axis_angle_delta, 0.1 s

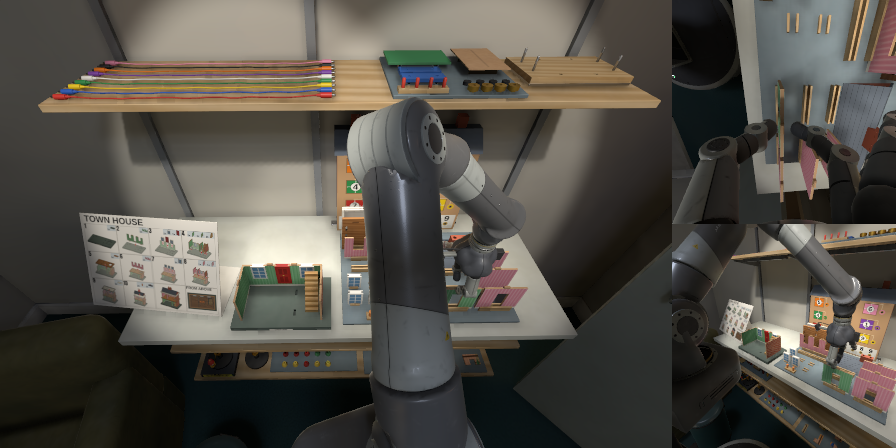R 411 -353 156, 8 -3 -100, 94 -32 9, 17, tips 0 -21 176, 30 125 157, 0 19 178, -30 125 157. Base. Camera 18 131 890, 68 -21 -70, -30 -96 0

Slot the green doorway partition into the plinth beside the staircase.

position: -0.3 -1.2 -0.2; rotation: -0.19 -0.02 0.98 1.9; gripper: 1.7; thumb: 0.0 0.0 0.0; index: 0.0 0.0 0.0; middle: 0.0 0.0 0.0; ring: 0.0 0.0 0.1
base: 0.0 0.0 0.0
